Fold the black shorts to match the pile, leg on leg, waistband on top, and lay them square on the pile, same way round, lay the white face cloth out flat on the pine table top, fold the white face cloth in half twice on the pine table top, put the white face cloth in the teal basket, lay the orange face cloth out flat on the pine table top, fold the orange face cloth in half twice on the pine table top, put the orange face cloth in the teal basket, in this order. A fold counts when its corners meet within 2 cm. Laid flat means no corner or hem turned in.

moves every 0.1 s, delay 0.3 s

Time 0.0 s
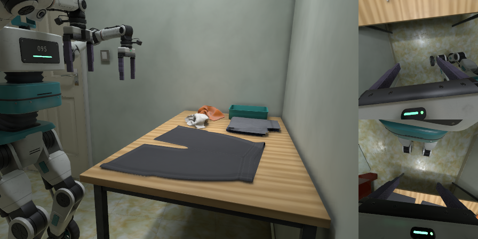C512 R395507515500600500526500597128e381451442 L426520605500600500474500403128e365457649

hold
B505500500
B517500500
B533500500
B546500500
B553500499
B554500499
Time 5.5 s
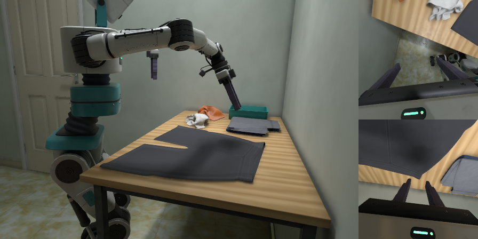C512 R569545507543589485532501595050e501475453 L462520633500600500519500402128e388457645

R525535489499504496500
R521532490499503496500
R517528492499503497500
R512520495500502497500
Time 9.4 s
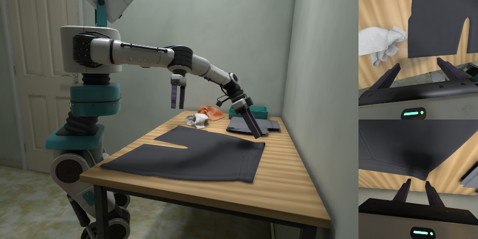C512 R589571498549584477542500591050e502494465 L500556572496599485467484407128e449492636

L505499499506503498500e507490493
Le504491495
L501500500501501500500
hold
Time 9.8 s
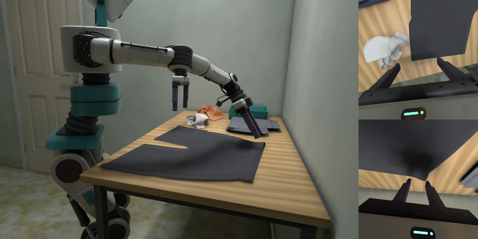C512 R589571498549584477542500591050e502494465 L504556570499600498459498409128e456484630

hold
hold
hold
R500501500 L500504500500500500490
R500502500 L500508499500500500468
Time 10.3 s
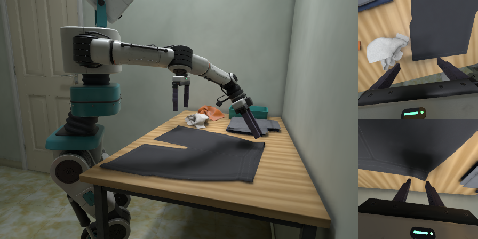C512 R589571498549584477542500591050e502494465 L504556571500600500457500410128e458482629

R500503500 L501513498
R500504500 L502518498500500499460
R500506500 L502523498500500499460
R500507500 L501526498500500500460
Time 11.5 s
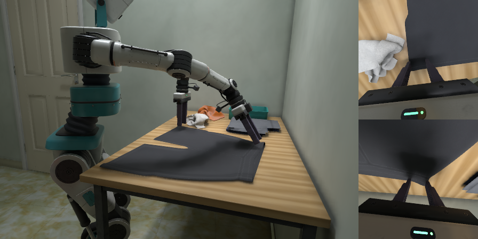C512 R588578497549584477542500591050e501497466 L506579569500600500457500410050e460493626

L500500500
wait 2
L500501500
L500503500
R500501500 L500504500
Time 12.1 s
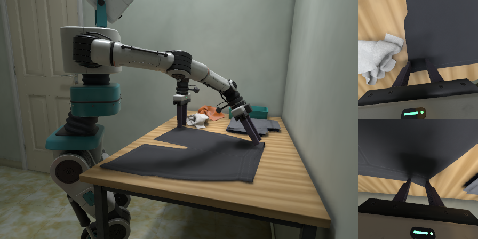C512 R588579497549584477542500591050e501498467 L506580568500600500457500410050e461494625

L500504500
L500503500
L500503500
L500504500
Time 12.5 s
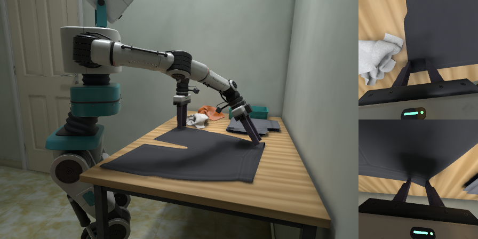C512 R588579497549584477542500591050e501498467 L506582568500600500457500410050e461495625

L500504500
L500503500
L500503500
L500505500
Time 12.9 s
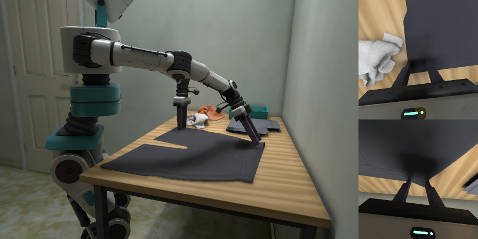C512 R588579497549584477542500591050e501498467 L506583568500600500457500410050e461495625

L500506500
L500500500
hold
hold
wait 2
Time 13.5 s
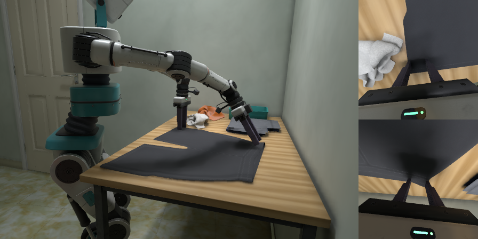C512 R588579497549584477542500591050e501498467 L506583568500600500457500410050e461496625

hold
R500501500 L499501500
R500502500
R500503500
R500504500
R500504500
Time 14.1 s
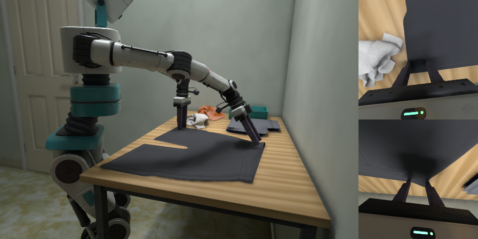C512 R588579497549584477542500591050e501498467 L506583568500600500457500410050e461496625

R500504500
R500504500
R500504500
R500503500
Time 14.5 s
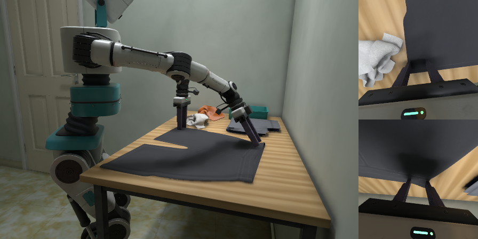C512 R588580497549584477542500591050e501499467 L506583568500600500457500410050e461496625

R500504500
R500506500
R500507500
R500501500 L501501500
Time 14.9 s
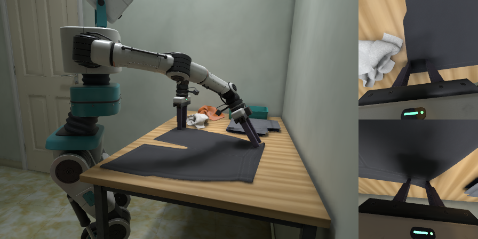C512 R588581497549584477542500591050e501500468 L506583568500600500457500410050e461496625

hold
hold
hold
hold
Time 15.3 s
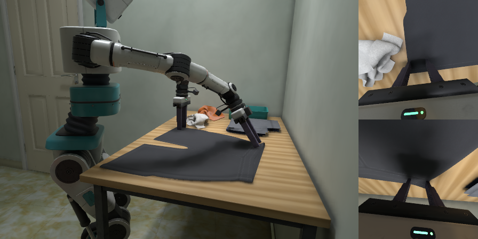C512 R588581497549584477542500591050e501500468 L506583568500600500457500410050e461496625

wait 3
R500502500 L500502500
R501503500
R501503500500500500493 L500502500500500500493
R500503499 L500503499
R500503498500500500490 L500503498500500500490
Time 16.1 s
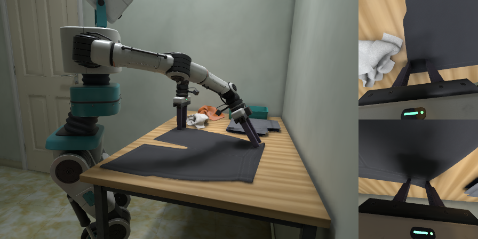C512 R588581497549584477542500591050e501500468 L506583568500600500457500410050e461496625

R499503497 L499503497500500500490
R499503496500500501490 L499503498500500500490
R499503495 L498503497
R499503496500500500494 L498503498501500500494
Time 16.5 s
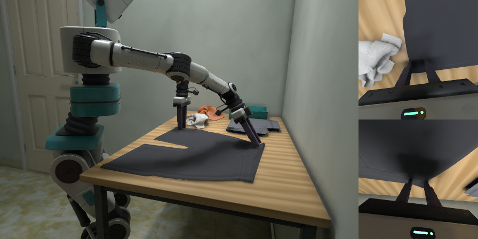C512 R588581497550584477542500591040e501500467 L506583568500600500457500410040e461496625

R499503496 L498503497
R499503496500500501493 L498503498500500501494
R499503495 L498503497
R499503495499500500493 L498504498500500500493
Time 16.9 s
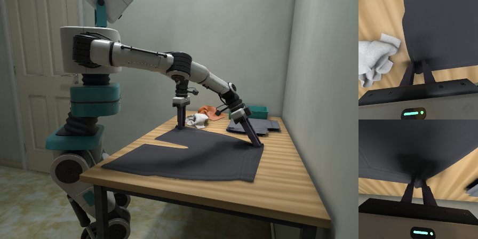C512 R588581496550584477542499591025e501499465 L505583567501600500457500410024e461496625

R499503495499500500500 L498504497
R499504496500501501496 L498503498500500501495
R499504496 L497504497
R499504495 L498504497500500501494
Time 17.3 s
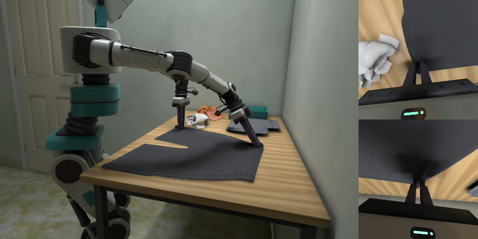C512 R587581495550584477542500591012e501499464 L505583566501600500457500410013e461496624

R498504494 L498504497500500500494
L498504497500500500495
R499504496 L498503498500500501495
R500504497 L498504499500500501495
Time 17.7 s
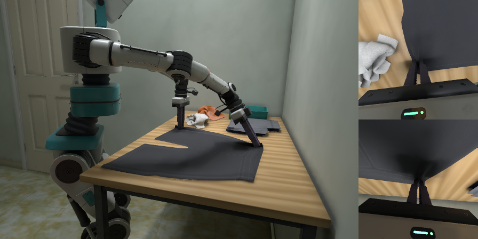C512 R587581494549584477542499591007e501498462 L505583565501600500458500409010e462496624

hold
L498503499
hold
hold
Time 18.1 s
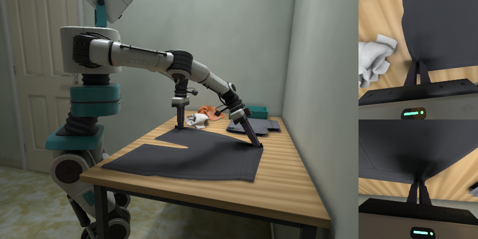C512 R587581493549584477542499591007e502498461 L504583564501600500458500409010e462496623

hold
hold
R499502497 L499502500
R498500495 L498498497500500501490
R498497494 L496492493
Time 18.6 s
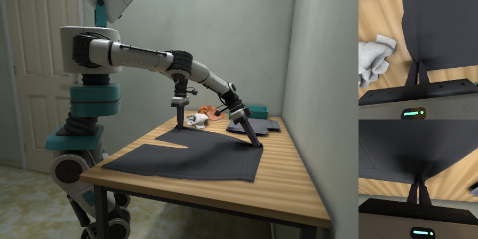C512 R587581493549584477542499591007e501498461 L504583564501600500457500410006e462496623

R497494492 L495487490
R496491491500500500495 L495482488
R495489491 L494479486
R496488491 L493478485
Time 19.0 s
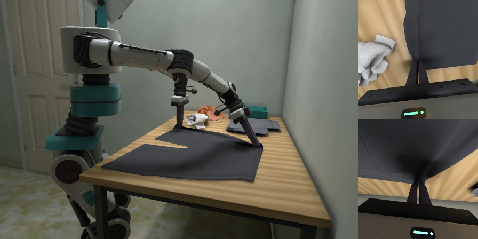C512 R586581492549584477542500591007e502497459 L503581562500600499457500410004e462496623

R496488492 L494478485
R496489492 L493479486
R496489491 L493479485
R496489491 L493479485
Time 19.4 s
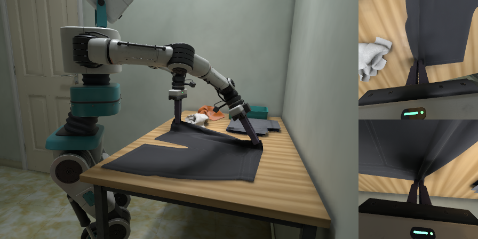C512 R584576488549584477542500591005e502493453 L500571556501600500457500409004e464492621

R497489492 L493479485e506485490
R497490491 L493479485e506484490
R497489491 L493479485e506488489
R496489491 L493479484
